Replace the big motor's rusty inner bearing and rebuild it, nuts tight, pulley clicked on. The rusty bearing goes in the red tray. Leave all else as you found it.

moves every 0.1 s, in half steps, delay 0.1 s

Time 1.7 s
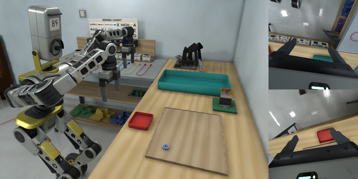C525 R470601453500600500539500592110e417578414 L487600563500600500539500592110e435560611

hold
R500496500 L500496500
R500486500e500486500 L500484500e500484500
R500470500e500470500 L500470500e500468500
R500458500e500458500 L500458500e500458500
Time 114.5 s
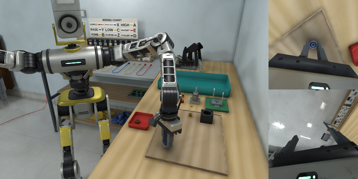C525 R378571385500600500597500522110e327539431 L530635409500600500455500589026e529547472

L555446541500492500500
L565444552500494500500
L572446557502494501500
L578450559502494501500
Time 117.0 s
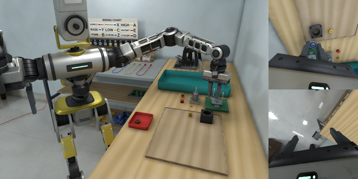C525 R418571359500600500589500545110e353539394 L593610462500600500424500564026e547547516

B548503573
B545503570
B541503564
L498500499 B535503555
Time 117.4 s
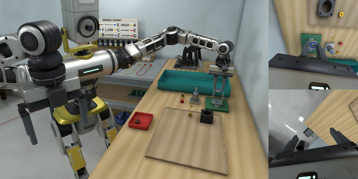C525 R458571344500600500577500564110e388538364 L607610483500600500411500546026e549547526

B529502544
B521500532
R496500500 L501498498 B512500519
L499498497
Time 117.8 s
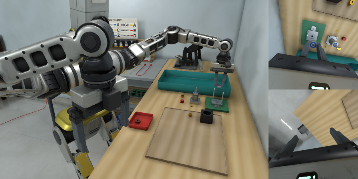C525 R482571339500600500569500573110e412538349 L612610496500600500406500535026e550547532

R496498500 L499498497
hold
hold
hold
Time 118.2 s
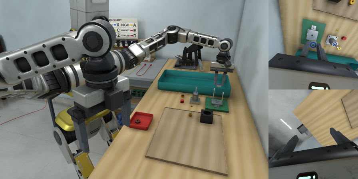C525 R482571339500600500569500573110e414539349 L612610496500600500406500535026e550546532

hold
L500506500
L502516501
L502530501500498500500
L504544500
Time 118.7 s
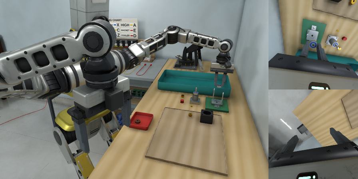C525 R482571339500600500568500573110e414539348 L612612496500600500406500535026e551547532

L504558500
L504568500
L504566501500498500500
L504556501
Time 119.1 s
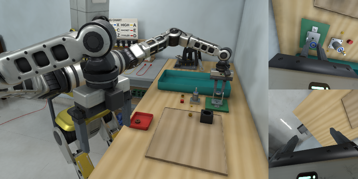C525 R482571339500600500568500573110e414539348 L613626496500600500406500534026e553551529

L503540499
L501526498
L500512500501500498500
L500504500
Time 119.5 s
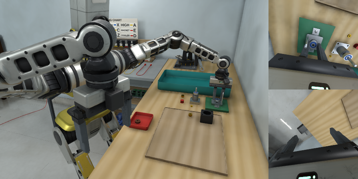C525 R482571339500600500568500573110e414539348 L614634496500600500406500533026e555553528

hold
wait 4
L498500499
hold
L499502502
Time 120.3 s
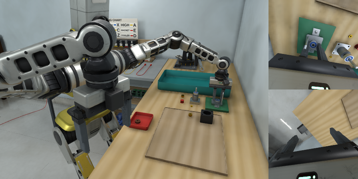C525 R482571339500600500568500573110e414539348 L614634496500600500406500533026e554553528

hold
L500504500
L500506500
L500506500
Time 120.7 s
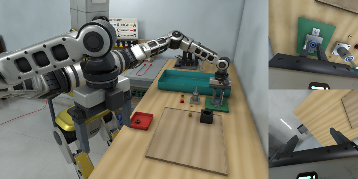C525 R482571339500600500568500573110e414539348 L614634496500600500406500533026e554553528

L500504500
hold
L500502500
hold
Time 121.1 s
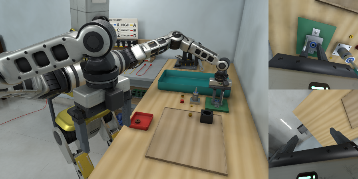C525 R482571339500600500568500573110e414539348 L614635496500600500406500533026e555554528

hold
hold
L500500500500500500540
L500500500500500500540
L500500500500500500536
